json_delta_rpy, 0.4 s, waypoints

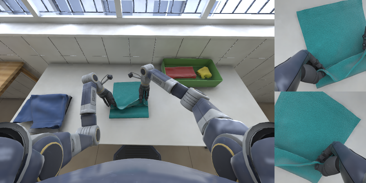R 439 -25 821, -80 11 -58, 59 -1 -81, 1, tips 15 33 125, 21 49 125, 4 50 126, -13 48 122, -28 48 109. L 406 164 828, -67 -48 -56, -61 -7 79, 0, tips 16 -38 125, 21 -50 126, 2 -48 126, -13 -47 122, -27 -49 109. Base. Head 0 58. Camera 103 0 1486, 53 0 -85, 0 -100 0

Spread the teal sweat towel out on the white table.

{"right": {"position": {"x": 3.0, "y": -0.3, "z": -0.6}, "rotation": {"roll": 0.0, "pitch": 3.3, "yaw": 0.1}, "grip": 0.00, "thumb": {"thumb_x": 4.8, "thumb_y": 37.3, "thumb_z": -17.3}, "index": {"index_x": -2.3, "index_y": -18.6, "index_z": -9.2}, "middle": {"middle_x": 0.7, "middle_y": -8.8, "middle_z": -4.5}, "ring": {"ring_x": 0.0, "ring_y": -0.1, "ring_z": 0.0}}, "left": {"position": {"x": 2.0, "y": 2.2, "z": 1.1}, "rotation": {"roll": -4.1, "pitch": 3.2, "yaw": 8.7}, "thumb": {"thumb_x": 3.5, "thumb_y": -33.2, "thumb_z": -16.2}, "index": {"index_x": -2.4, "index_y": 19.7, "index_z": -9.1}, "middle": {"middle_x": 3.3, "middle_y": 10.4, "middle_z": -5.8}, "little": {"little_x": 0.1, "little_y": 0.0, "little_z": 0.0}}, "base": {"forward": 0.0, "left": -0.2, "turn_left": 0.0}}
